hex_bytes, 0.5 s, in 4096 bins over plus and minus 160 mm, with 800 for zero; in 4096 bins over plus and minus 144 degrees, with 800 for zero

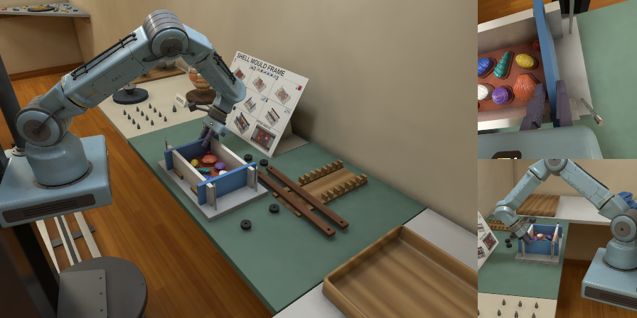R -126 574 996, -52 77 -36, -58 -1 82, 19. Base. Camera 657, 0 55 84, 100 0 0

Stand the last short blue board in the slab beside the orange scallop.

8C07F96F48017F9814B7B800800800
